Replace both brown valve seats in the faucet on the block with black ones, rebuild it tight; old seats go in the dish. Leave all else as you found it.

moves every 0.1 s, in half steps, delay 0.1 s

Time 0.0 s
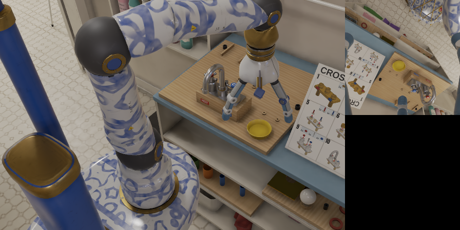C545 R531669420500600500423500564142t500418647i571541647m429541647e459593385

hold
R500504500
R500516500e500516500
R500530500e500534500
R500542500e500542500
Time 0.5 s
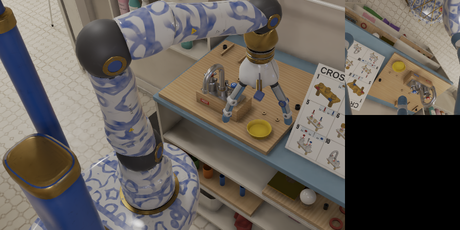C545 R531673420500600500423500564142t500418647i571541647m429541647e459597385

R500552500e501540501
R500548500e501540501
R500540500e500540500
R500538500e500540500
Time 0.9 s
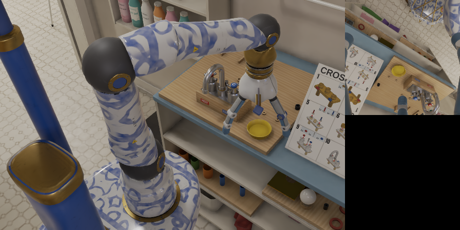C545 R531683420500600500423500564142t500418647i571541647m429541647e459606385

R500538500e500540500
R500538500e500540500
R500538500e500540500
R500536500e499540499
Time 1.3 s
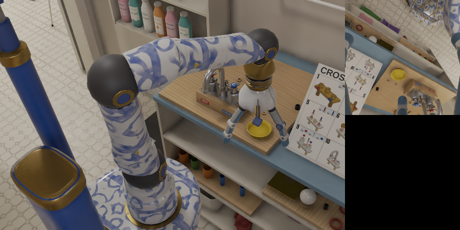C545 R531692420500600500423500564142t500418647i571541647m429541647e459615385

R500524500e499538496
Re500522497
hold
hold
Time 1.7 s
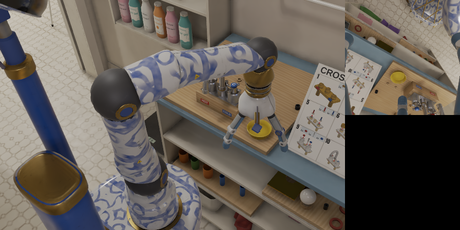C545 R531695420500600500423500564142t500418647i571541647m429541647e459620385

R500502500
hold
hold
B505504500
B514511500
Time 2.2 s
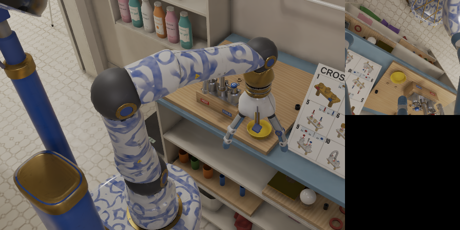C545 R531695421500600500423500564142t500418647i571541647m429541647e459620386

B523517500
B531522499
B537527499
B541531499
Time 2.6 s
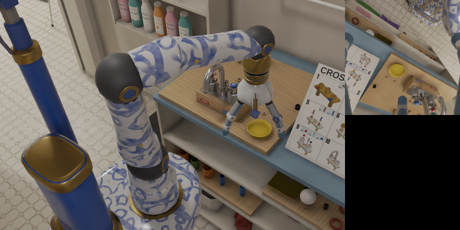C545 R532695437500600500423500564142t500418647i571541647m429541647e460620402

B543533499
B544533499
B543532500
B540529500
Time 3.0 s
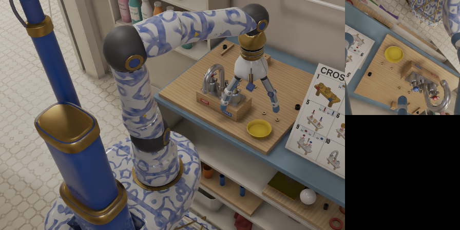C545 R533695461500600500423500564142t500418647i571541647m429541647e461620426

B535525499
B527520499
B519515500
B510508500
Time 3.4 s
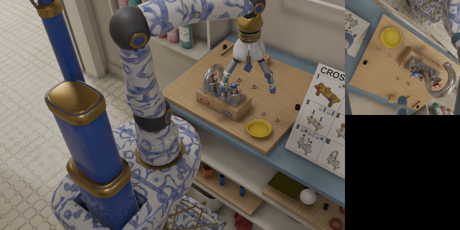C545 R534695476500600500424500564142t500418647i571541647m429541647e462620441

hold
hold
hold
hold
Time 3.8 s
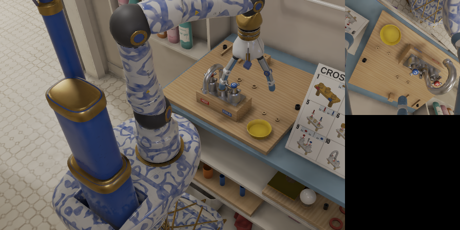C545 R534695477500600500424500564142t500418647i571541647m429541647e462620442

hold
R500500503501502501500
R501502513507516510500t500506500i495497500m505497500
R503504523513532518500t500512500i490494500m510494500
R498504530520550531500t500511500i490494500m510494500
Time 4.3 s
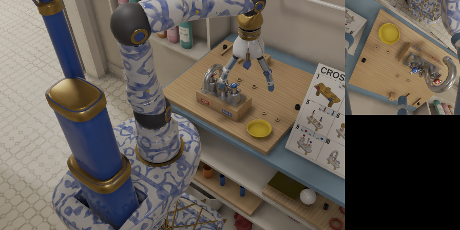C545 R534695479495600504430494571140t500422647i567539647m433539647e464619446

R496502533524562541500t500509499i491495499m509495499
R496500533521568550500t500506500i491495500m509495500
R493500530517568557500t500505500i490495500m510495500
R491500528512564561500t500506500i496498500m504498500
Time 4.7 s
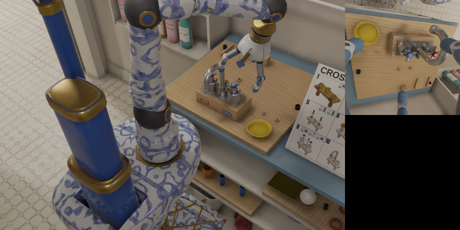C545 R532695487470592527476466591112t500434647i555532647m445532647e474619464

R489502525508560565500t500507500i496498500m504498500
R487506524504558572500i500499500m500499500
R486510523501552575500t500501501i491495500m509495500e580536553
R483514523495546578500t500498500i499499500m501499500e575534522
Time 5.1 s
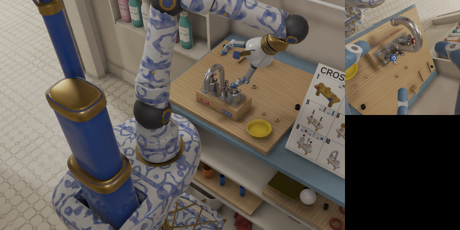C545 R529695493446568549537466587101t500441647i551529647m449529647e490625479

R482516521493540581500t500503500i499500500m501500500e572530496
R480524520490534583500t500510499i491495499m509495499e572528471
R477532520488528585500t500502500i501500500m499500500e572528454
R473544515487520583500t500499500e577538455
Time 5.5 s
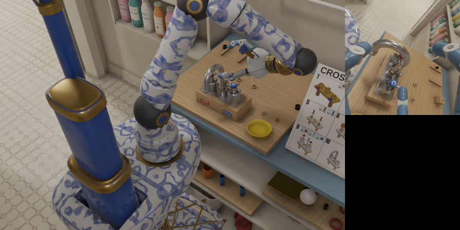C545 R524699499431533564569507572087t500446647i544525647m456525647e505632475

R472554514488514576500t500497500e578550465
R476554510490506555500e564548476
R482546504493502535500e548538483
R490526501496502516500e524520490
